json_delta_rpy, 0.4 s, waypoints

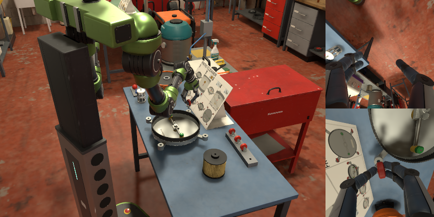R 604 7 148, -7 4 -100, -90 44 8, 13, tips 0 -14 144, 12 15 146, -12 17 146. L 300 610 270, 13 8 -99, -42 91 2, 74, tips 0 46 146, 12 -45 147, -12 -45 146. Base. Camera -536 -1009 1099, 56 62 -55, 73 -68 -2

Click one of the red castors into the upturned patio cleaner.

{"right": {"position": {"x": 2.1, "y": -1.2, "z": -21.2}, "rotation": {"roll": -0.1, "pitch": 0.1, "yaw": -0.5}, "grip": 0.00, "thumb": {"thumb_x": 0.0, "thumb_y": 14.8, "thumb_z": -6.5}, "index": {"index_x": 0.0, "index_y": -13.8, "index_z": -5.8}, "middle": {"middle_x": 0.0, "middle_y": -11.7, "middle_z": -4.3}}, "left": {"position": {"x": 0.1, "y": 0.1, "z": -0.1}, "rotation": {"roll": 0.1, "pitch": 0.0, "yaw": 0.0}, "thumb": {"thumb_x": 0.0, "thumb_y": -0.3, "thumb_z": -0.3}, "index": {"index_x": 0.0, "index_y": -0.4, "index_z": 0.0}, "middle": {"middle_x": 0.0, "middle_y": -0.3, "middle_z": 0.0}}, "base": {"forward": 0.0, "left": -0.1, "turn_left": 0.0}}
